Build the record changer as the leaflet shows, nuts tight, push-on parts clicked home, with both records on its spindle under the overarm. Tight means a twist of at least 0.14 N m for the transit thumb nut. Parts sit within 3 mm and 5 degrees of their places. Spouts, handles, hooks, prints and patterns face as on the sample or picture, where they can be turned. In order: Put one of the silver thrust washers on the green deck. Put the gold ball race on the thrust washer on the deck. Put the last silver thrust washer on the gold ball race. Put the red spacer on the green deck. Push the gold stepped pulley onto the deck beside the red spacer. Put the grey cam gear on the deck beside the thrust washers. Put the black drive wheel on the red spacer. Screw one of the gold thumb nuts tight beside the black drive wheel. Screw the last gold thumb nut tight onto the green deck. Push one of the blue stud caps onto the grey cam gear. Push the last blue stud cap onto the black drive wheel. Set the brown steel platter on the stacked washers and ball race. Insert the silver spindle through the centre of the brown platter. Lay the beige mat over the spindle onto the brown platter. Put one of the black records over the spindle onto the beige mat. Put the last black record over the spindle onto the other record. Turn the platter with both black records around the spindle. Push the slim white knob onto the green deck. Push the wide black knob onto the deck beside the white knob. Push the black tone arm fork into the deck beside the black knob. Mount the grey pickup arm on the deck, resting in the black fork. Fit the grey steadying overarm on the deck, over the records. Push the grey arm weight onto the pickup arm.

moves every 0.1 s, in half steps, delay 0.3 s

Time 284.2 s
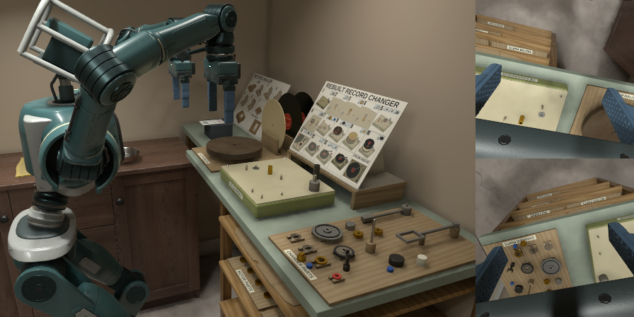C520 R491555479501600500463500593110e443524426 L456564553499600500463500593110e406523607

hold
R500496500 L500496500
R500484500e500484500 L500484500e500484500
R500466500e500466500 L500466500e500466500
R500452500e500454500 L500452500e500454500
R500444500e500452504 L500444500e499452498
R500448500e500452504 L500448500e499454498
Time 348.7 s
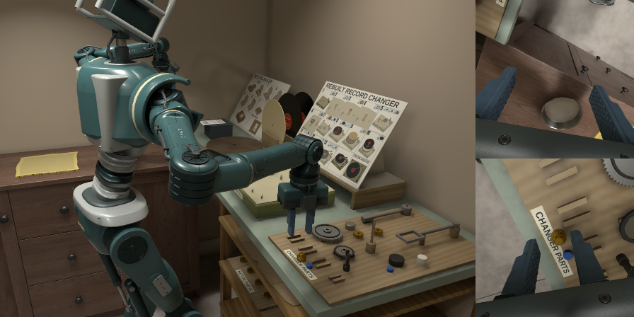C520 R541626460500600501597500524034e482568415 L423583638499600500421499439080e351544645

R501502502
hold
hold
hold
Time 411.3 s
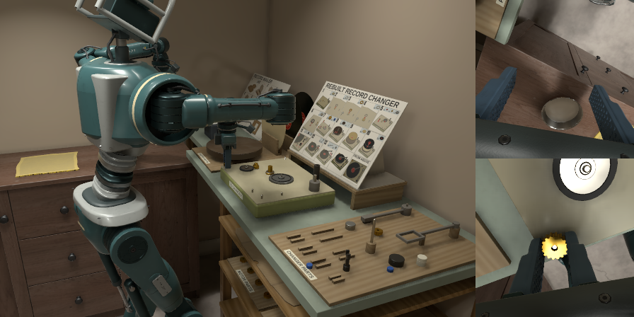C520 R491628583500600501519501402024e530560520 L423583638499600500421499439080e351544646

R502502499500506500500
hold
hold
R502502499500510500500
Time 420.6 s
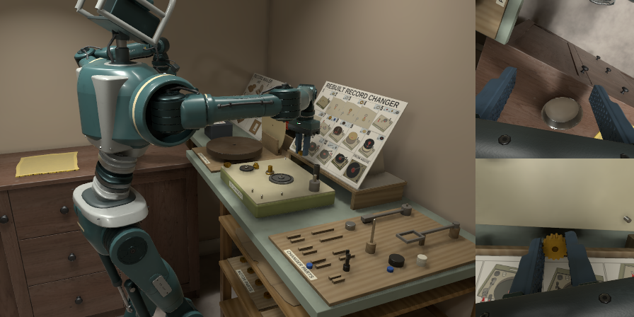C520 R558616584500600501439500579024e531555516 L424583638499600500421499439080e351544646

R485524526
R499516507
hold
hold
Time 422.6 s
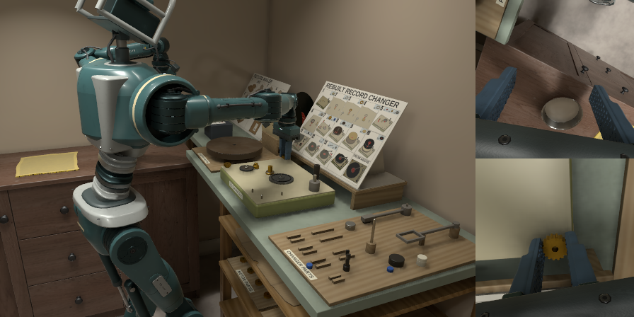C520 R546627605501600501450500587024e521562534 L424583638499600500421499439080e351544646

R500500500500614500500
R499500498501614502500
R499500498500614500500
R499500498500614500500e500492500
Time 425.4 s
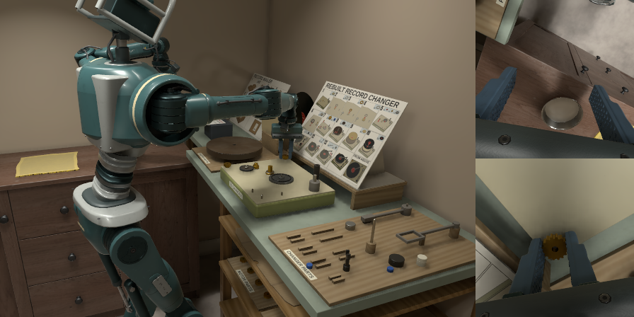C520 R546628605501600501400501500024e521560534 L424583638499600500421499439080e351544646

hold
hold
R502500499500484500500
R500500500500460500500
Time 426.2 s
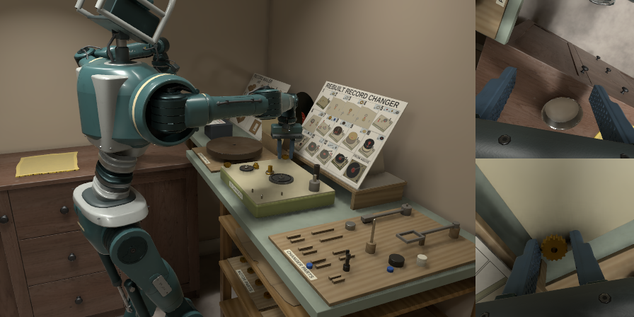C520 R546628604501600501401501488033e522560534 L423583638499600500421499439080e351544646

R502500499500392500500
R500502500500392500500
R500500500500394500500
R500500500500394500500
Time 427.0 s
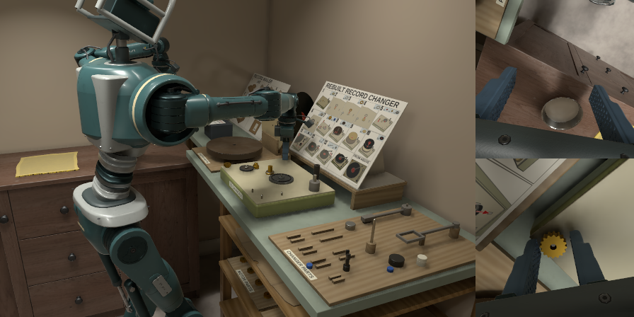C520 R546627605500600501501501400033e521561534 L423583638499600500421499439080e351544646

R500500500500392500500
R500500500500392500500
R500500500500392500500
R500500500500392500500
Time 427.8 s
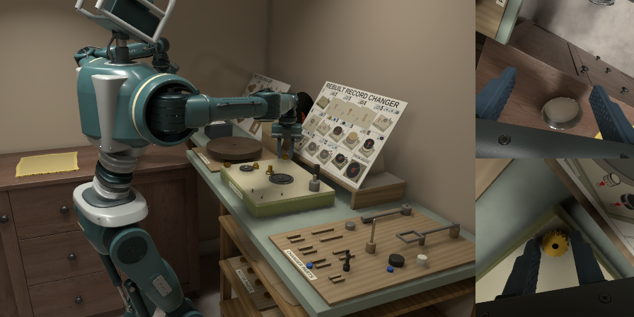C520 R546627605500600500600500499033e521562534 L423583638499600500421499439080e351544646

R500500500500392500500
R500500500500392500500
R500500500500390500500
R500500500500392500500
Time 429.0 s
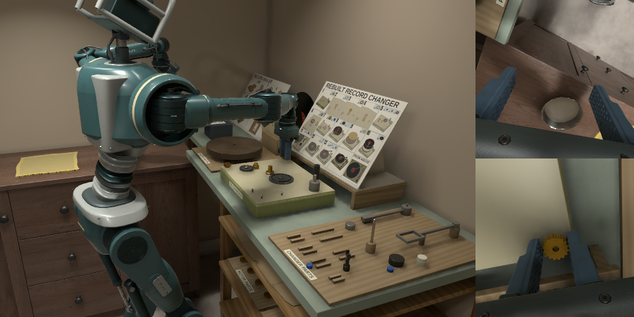C520 R546627605500600501462500592028e521562534 L423583638499600500421499439080e351544646

R502500499500514500500
R502500499500538500495
R502500499500566500500
R502500499500590500500
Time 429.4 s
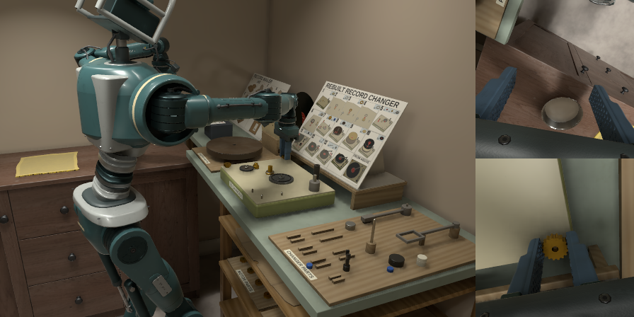C520 R546627605500600501461499592026e521562534 L423583638499600500421499439080e351544646

R502500499500604500500e499492503
R501500497500608500500
R501500497500608500500
R501500497500608500500
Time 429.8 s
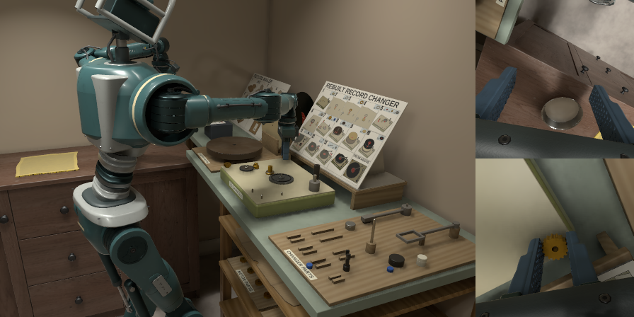C520 R546627605500600501494499600026e521562534 L423583638499600500421499439080e351544646

R500500496500608500500
R500500496500608500500
R500500496498608501500
R500500496498608501500
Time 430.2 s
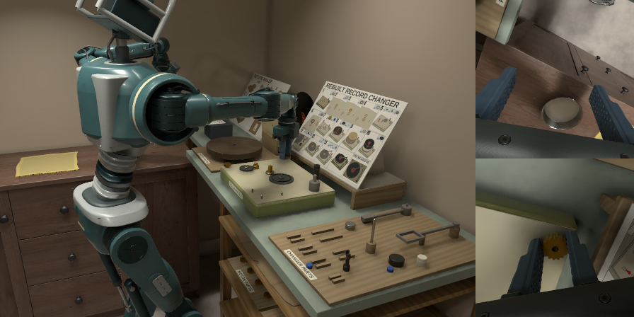C520 R546627605500600501572499569026e521561535 L424584638499600500421499439080e351544646

R498500494498610501500
R498500494498610501500
R498500494498608501500
R496500495498608501500
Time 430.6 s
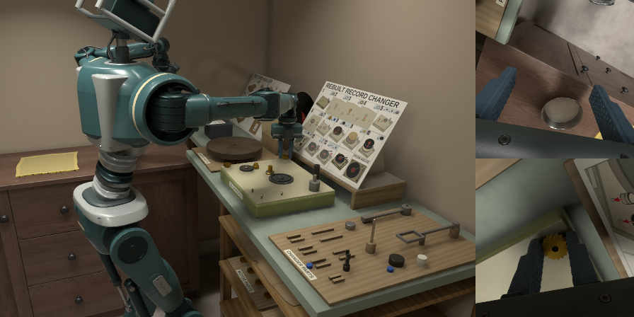C520 R546627605500600501600500500026e521561535 L424583638499600500421499439080e351544646

R496500495499608503500
R496500495501608502500
R494500496501608502500
R494500496499608503500
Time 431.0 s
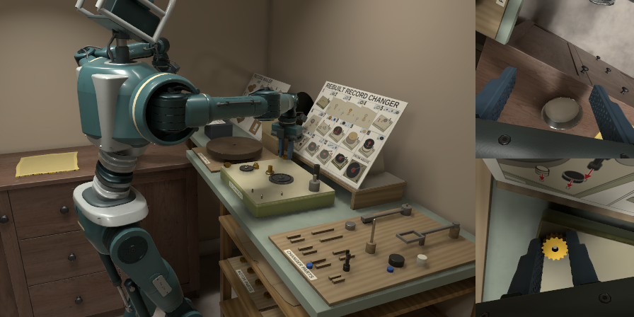C520 R547628605501600501571500430026e521561535 L424583638499600500421499439080e351544646

R495500498499608503500
R495500498499608503500
R495500498501608502500
R495502498501610502500
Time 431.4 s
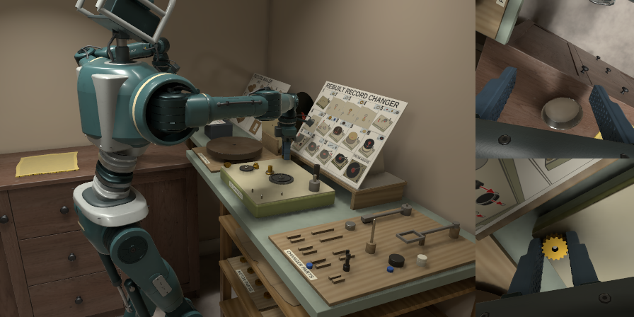C520 R547628605501600501502501400026e521561534 L424583638499600500421499439080e351544646

R496502500499608503500
R496502500499608503500
R496502500500600500500
R496502502500582500500e499492503
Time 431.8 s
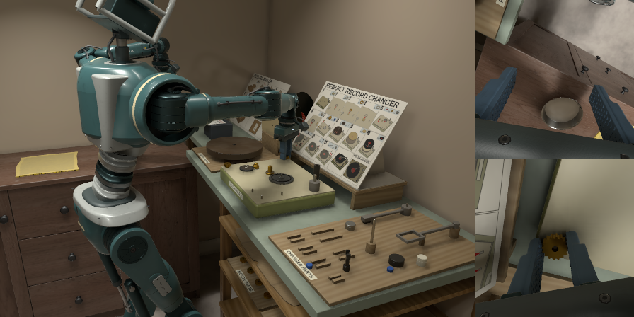C520 R547628605501600501431501427026e521561534 L424583638499600500421499439080e351544646

R496502502501556502500
hold
R498500501500506500500
hold
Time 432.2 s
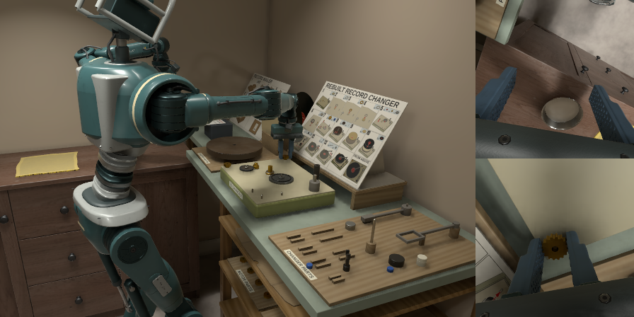C520 R546628605501600501401501489026e521560535 L424583638499600500421499439080e351544646

hold
hold
R498500501501500502510
R498500501501500502507
hold
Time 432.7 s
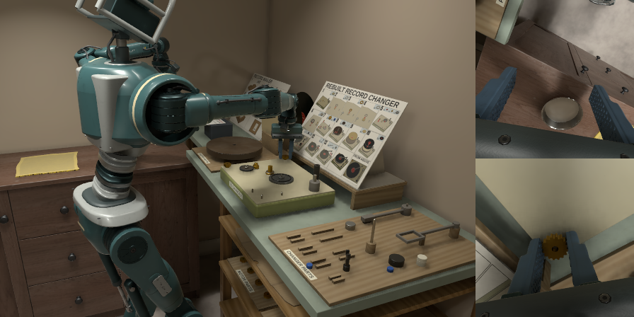C520 R546628605501600501400501500026e521559535 L424583638499600500421499439080e351544646

R500500500
R500500500500486500500
R500500500499462498500
R500500500499434498500
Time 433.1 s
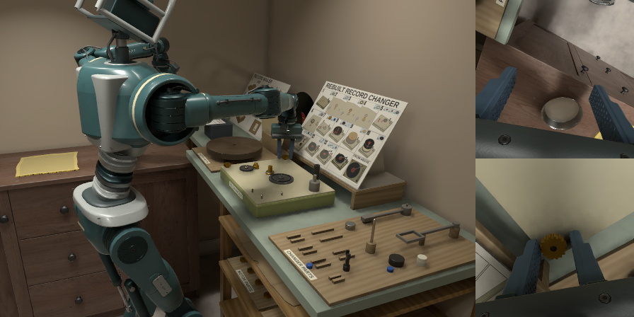C520 R546628605500600501400500500033e521559535 L423583638499600500421499439080e351544646

R500500500500410500500
R502498499500396500500
R502498499500394500500
R500500500500392500500
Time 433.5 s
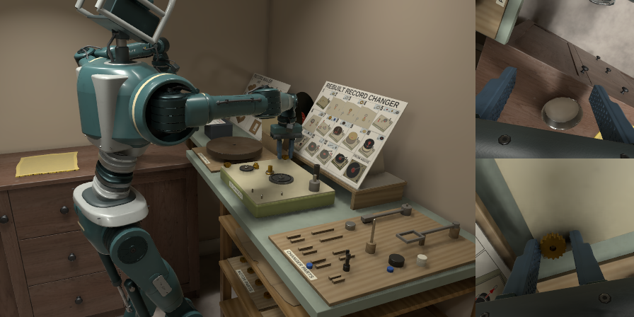C520 R546628605501600501403501475033e521560535 L423583638499600500421499439080e351544646

R500500500500392500500
R501500502500392500500
R500500500500392500500
R498500501500392500500
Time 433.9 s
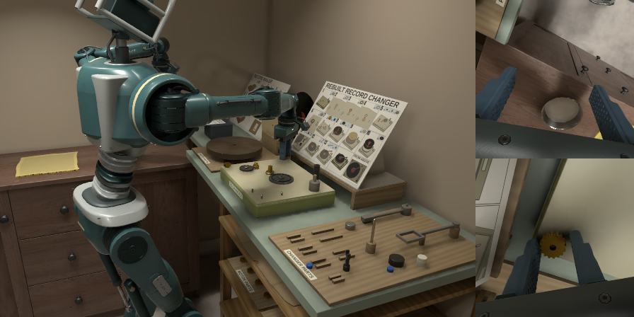C520 R546628605500600501446501416033e521560534 L423583638499600500421499439080e351544646

R500500500499392498500
R500500500500392500500
R500500500500392500500
R500500500500392500500
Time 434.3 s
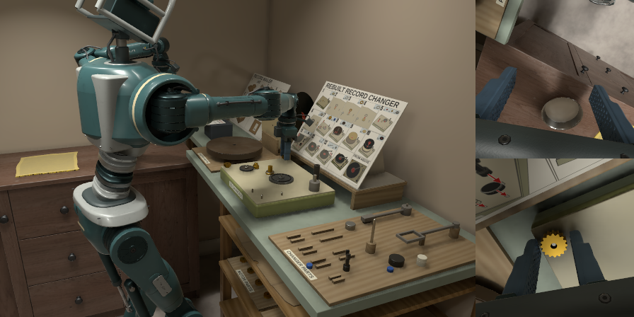C520 R546627605500600501530501405033e521561535 L423583638499600500421499439080e351544646

R500500500500392500500
R500500500500392500500
R500500500500392500500
R500502500500392500500
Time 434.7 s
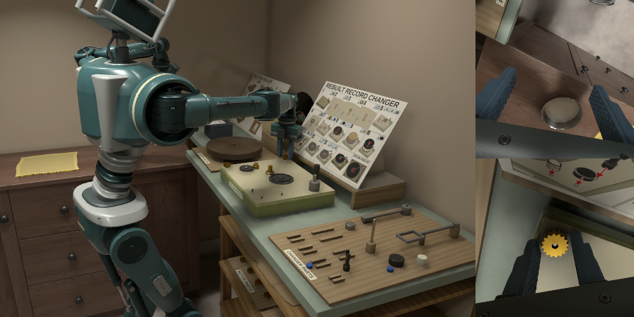C520 R546627605500600500588500453033e521561535 L423583638499600500421499439080e351544646

R500502500500392500500
R500500500500392500500
R500498500500394500500
R500500500500394500500
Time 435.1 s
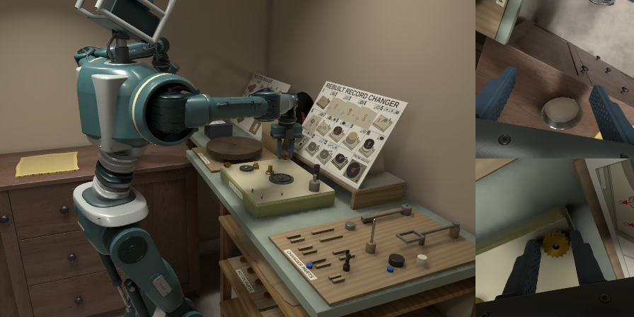C520 R546627605500600500598500518033e521561535 L423583638499600500421499439080e351544646

R500500500500392500500
R500500500500402500500
R500500500500418500500
R500500500500444500495
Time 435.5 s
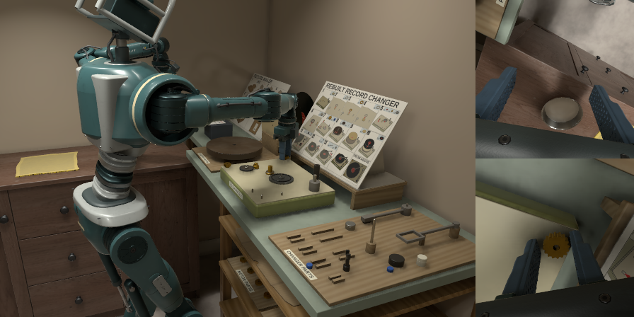C520 R546628605500600501558499582033e521562534 L423583638499600500421499439080e351544646

R500500500500474500500
hold
R500500500500500500495
hold
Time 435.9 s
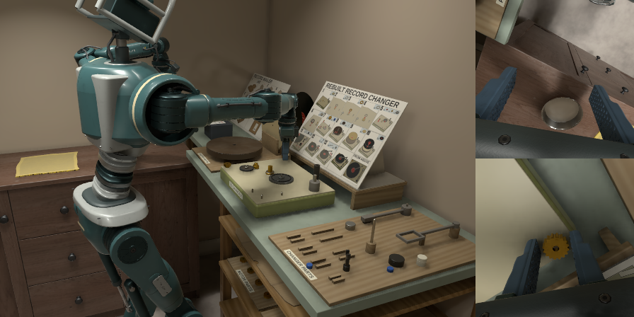C520 R546628605500600501503499600033e521562534 L423583638499600500421499439080e351544646

hold
R501500497500514500500
R501500497500538500495
R501500497500566500500
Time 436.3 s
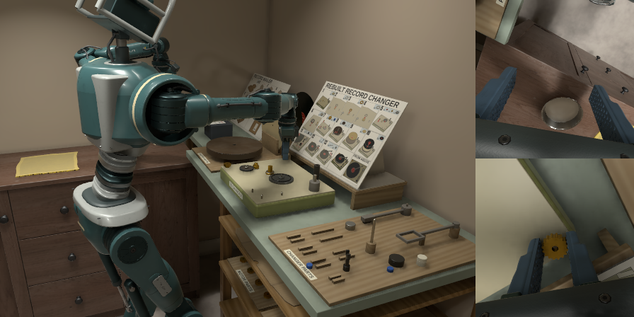C520 R546628605500600501500499600026e521562534 L423583638499600500421499439080e351544646

R501500497500590500500
R501500497500604500500
R501500497500610500500
R501500497498610501500
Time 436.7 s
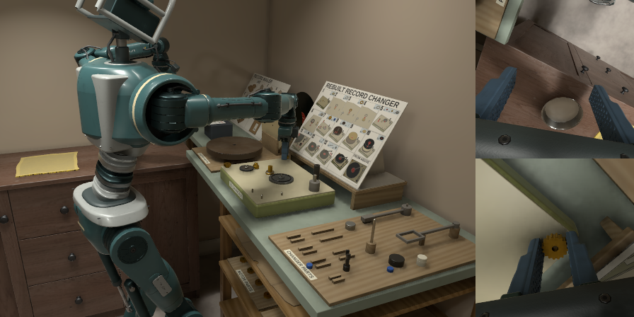C520 R546628605500600501532499595026e521562534 L423583638499600500421499439080e351544646

R500500496498610501500
R500500496500610500500
R498500496500610500500
R498500496498610501500
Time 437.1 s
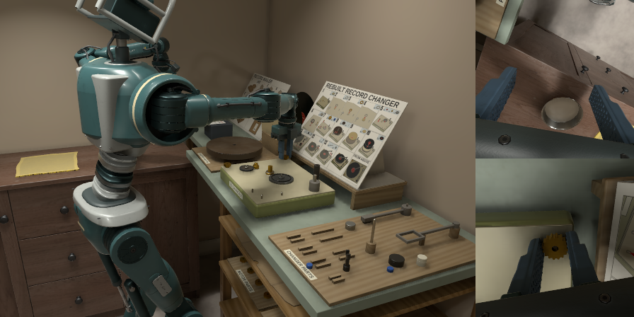C520 R546628605500600501589499547026e521562535 L424583638499600500421499439080e351544646

R498500494498610501500e500492504
R498500494498610501500
R496500495501608502500
R496500495501610502500
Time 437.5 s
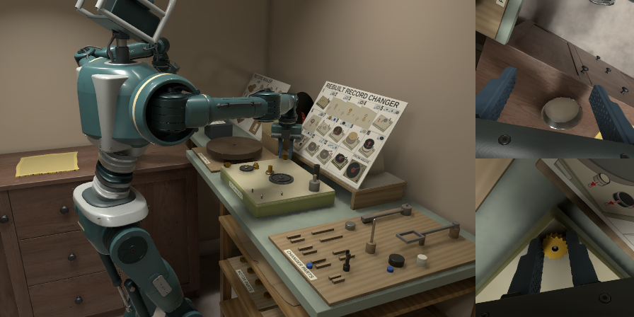C520 R546628605501600501596500471026e521562535 L424583638499600500421499439080e351544646

R496500495499610503500
R497500497499610503500
R495500498499610503500
R495500498499610503500
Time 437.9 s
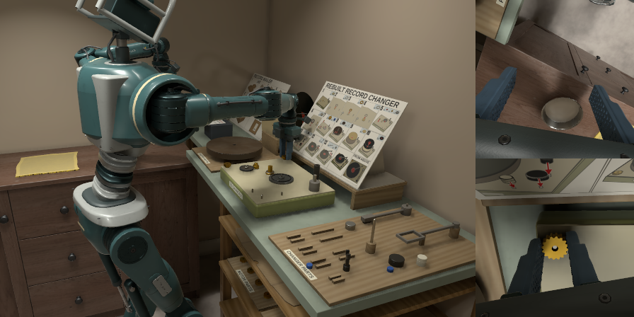C520 R547628605501600502556501417026e521561534 L424583638499600500421499439080e351544646

R495500498499608503500
R495500498498608501500
R496500500500608500500
R496500500501610502500
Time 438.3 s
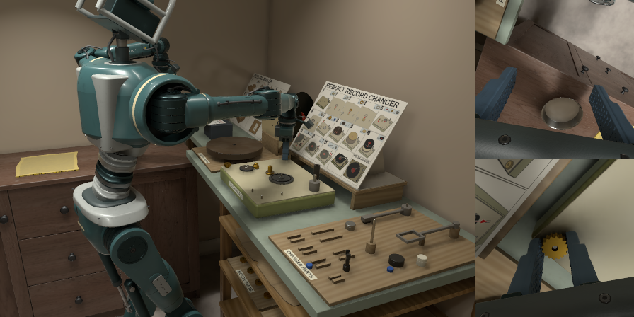C520 R547628605501600501482501402026e521560535 L424583638499600500421499439080e351544646

R496500500501610502500
R496500500501600502500
R496500500501582502500
R498500501501556502500
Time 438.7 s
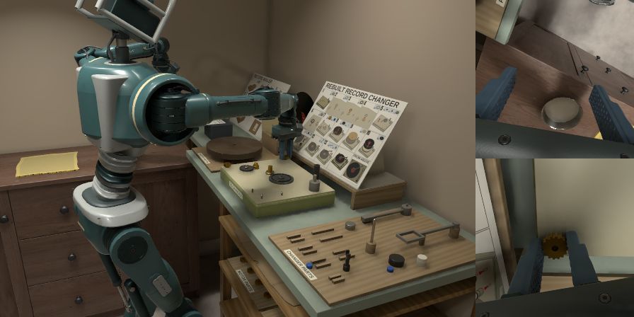C520 R546628605501600501413501450026e521560535 L424583638499600500421499439080e351544646

R498500501500528500500
hold
hold
R498500501500500500510
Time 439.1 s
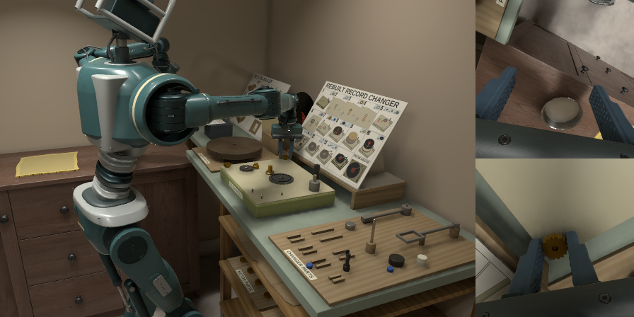C520 R546628605500600501400500496026e521560534 L424583638499600500421499439080e351544646

R498500501500500500507
hold
hold
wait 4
R500500500500496500500
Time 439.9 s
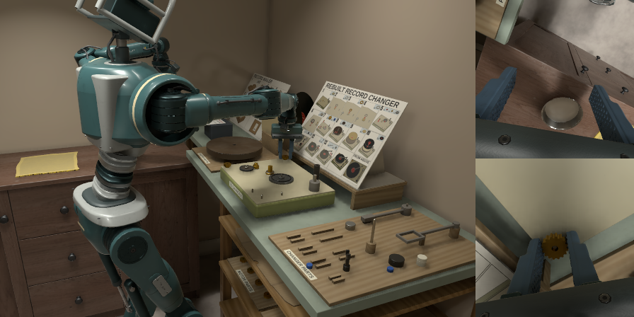C520 R546628605501600501400501500027e521560535 L424583638499600500421499439080e351544646

R500500500500474500500
R500500500500448500500
R502500499500422500500
R500500500500404500500
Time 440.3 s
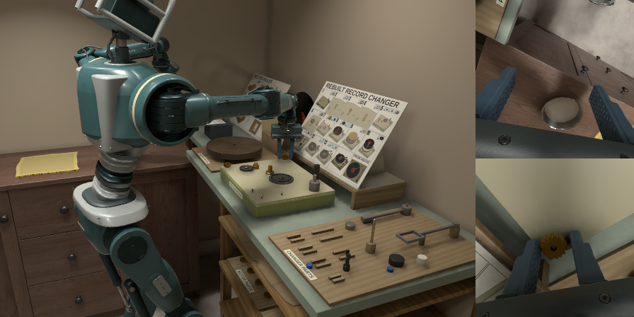C520 R546628605501600501400501497033e521560535 L423583638499600500421499439080e351544646

R500498500500394500500
R500498500498392501500
R500500500500392500500
R498502501500392500500
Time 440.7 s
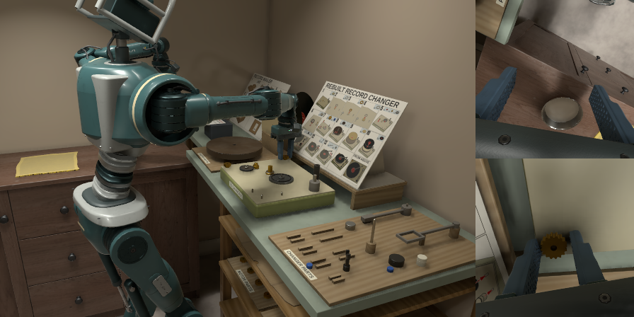C520 R546628605501600501413501450033e521560534 L424583638499600500421499439080e351544646

R500500500500392500500
R500500500500390500500
R500500500500392500500
R500500500500392500500
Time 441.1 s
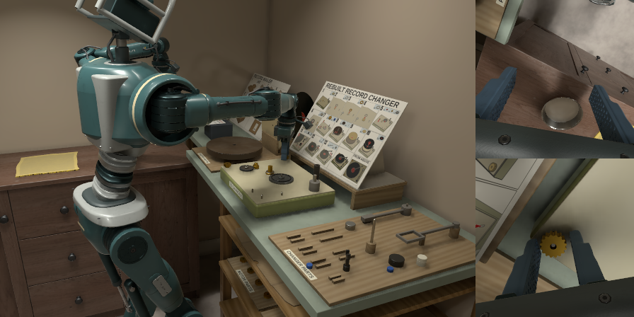C520 R546628605500600501482501402033e521561534 L424583638499600500421499439080e351544646

R500500500500394500500
R500500500500392500500
R500500500500392500500
R500500500500392500500
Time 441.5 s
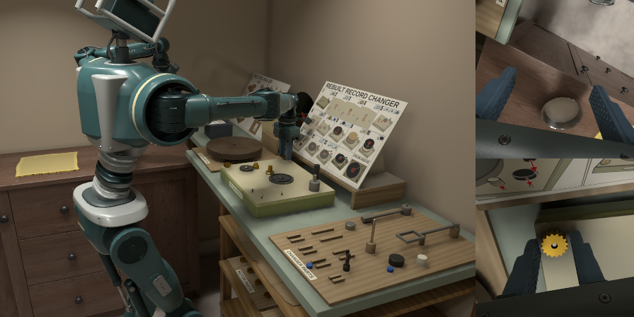C520 R546628605500600501548501412033e521561535 L424583638499600500421499439080e351544646

R500500500500392500500
R500500500502394499500
R500500500502392499500
R500500500500392500500
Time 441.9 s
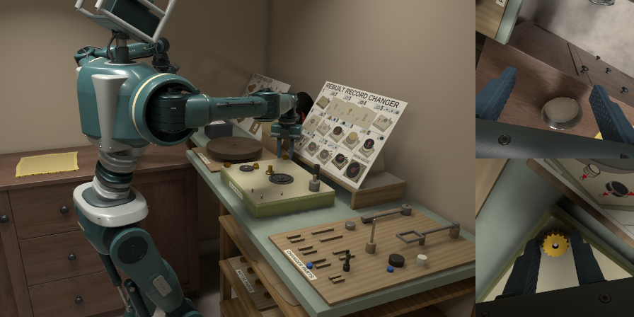C520 R546628605500600500598500480033e521562535 L423583638499600500421499439080e351544646

R500500500500392500500
R500500500500394500500
R500500500500392500500
R500500500500396500500
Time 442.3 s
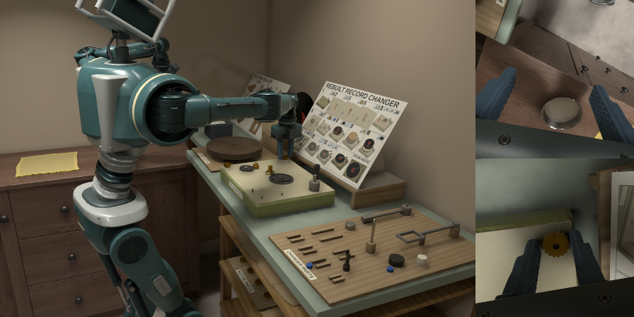C520 R546628605500600501589499546033e521562534 L424583638499600500421499439080e351544646

R500500500500410500500
R500500500499430498495
R500500500499460498500
R500500500500484500495
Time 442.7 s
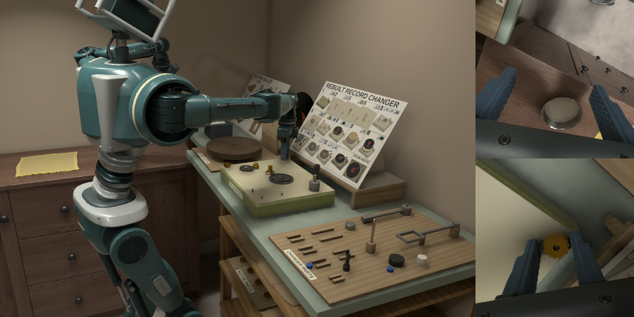C520 R546628605500600501532499595033e521562534 L424583638499600500421499439080e351544646

hold
R502500499500504500500
R502500499500526500495
R502500499500552500500
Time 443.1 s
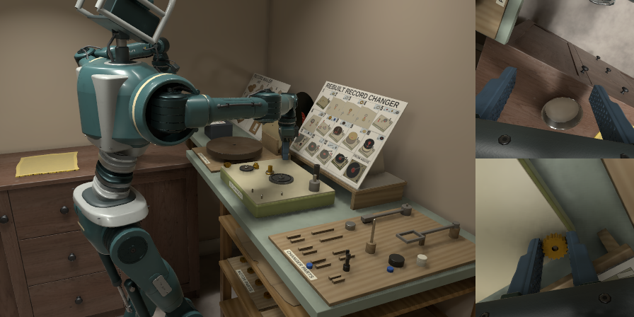C520 R546628605500600501499499600026e521562534 L423583638499600500421499439080e351544646

R501500497500578500500
R501500497500596500500
R501500497500606500500
R501500497500606500500
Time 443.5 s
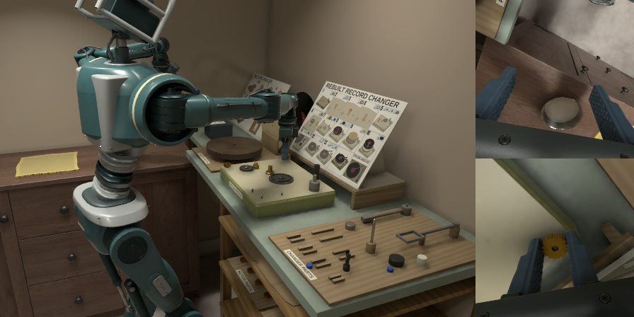C520 R546628605500600501524499597026e521562534 L423583638499600500421499439080e351544646

R501500497500606500500
R500500496498608501500e499492503
R500500496498608501500
R498502496498608501500
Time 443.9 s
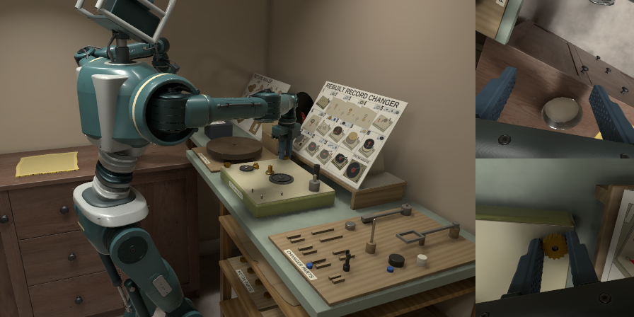C520 R546628605500600501577499563026e521562534 L424583638499600500421499439080e351544646

R498502496500608500500
R498502494500606500500
R498502494499606503500
R496502495499606503500
